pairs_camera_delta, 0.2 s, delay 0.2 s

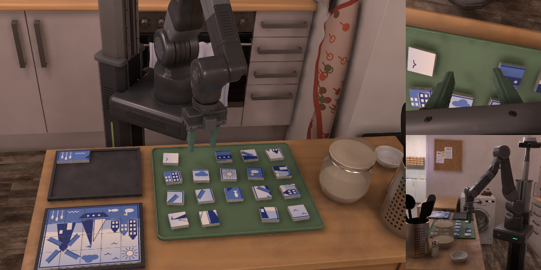R -2 27 1247, -7 80 60, 92 -18 35, 54. Base. Camera 825, 6 -80 -60

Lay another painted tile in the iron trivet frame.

position x=+61 y=+8 z=+10 rotation rx=-0.7 ry=+11.8 rz=+8.2 | base forward=+0 left=+0 turn_left=+0.0
